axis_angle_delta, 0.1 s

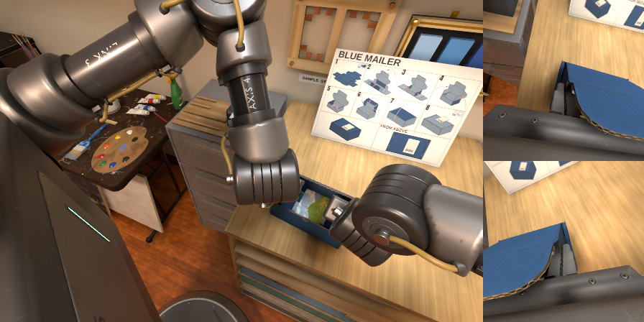R 549 -90 100, 60 20 -77, 28 -96 -3, 2. L 494 72 101, 59 20 -78, 35 -94 3, 2. Base. Camera 205 -134 584, 39 52 -76, 77 -63 -3

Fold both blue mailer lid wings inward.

right position: -0.5 -0.2 -1.0; rotation: 0.28 -0.96 0.09 5.7; gripper: 0.0
left position: -0.5 -0.1 -1.1; rotation: 0.37 -0.93 -0.08 6.5; gripper: 0.0
base: 0.0 0.0 0.0
